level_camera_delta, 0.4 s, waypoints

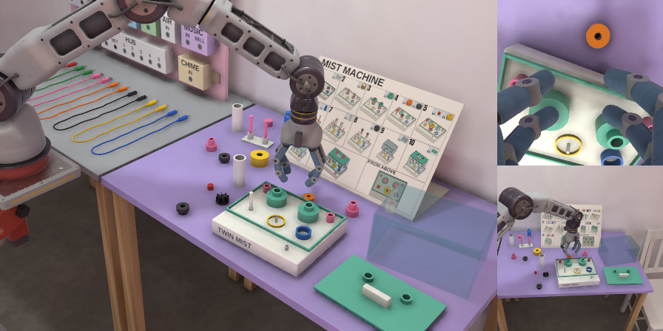R 137 773 1203, -1 100 0, 96 1 -28, 41, tips 19 -29 147, 18 28 147, -18 28 146, -18 -29 146. Base. Camera 1634, 1 53 85, 100 -3 0

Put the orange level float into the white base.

R521506512501420500501t500501499i500500499m500500500r500500500 B500500500
